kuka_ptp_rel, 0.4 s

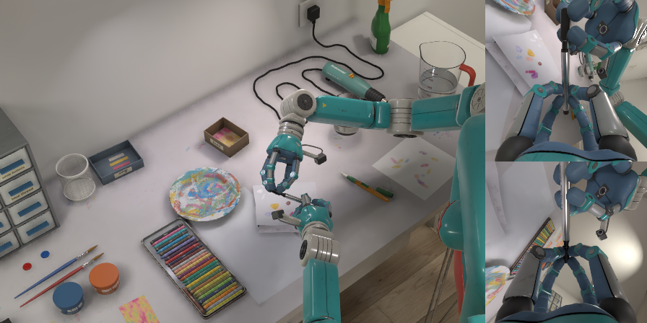R joints 33 37 -10 93 -79 73 144, 513 -175 151, 17 92 -36, 40 28 88, 9, tips 0 -11 121, 12 0 122, 0 12 121, -12 0 121. L joints 72 24 -80 95 -128 15 39, 432 -161 115, 16 -91 -38, 38 -30 87, 11, tips 0 12 122, 13 0 123, 0 -13 122, -12 0 122. Torso joints 368. Camera 362 917 1403, 14 -68 -72, -99 -14 -6

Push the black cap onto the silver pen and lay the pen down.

R: PTP_REL {A1 -0.83, A2 0.19, A3 0.10, A4 0.92, A5 0.02, A6 -0.21, A7 0.09}
R: GRIP(0.0)
R: SET_middle({middle_x 0.0, middle_y 1.0, middle_z 0.1})
L: GRIP(0.0)
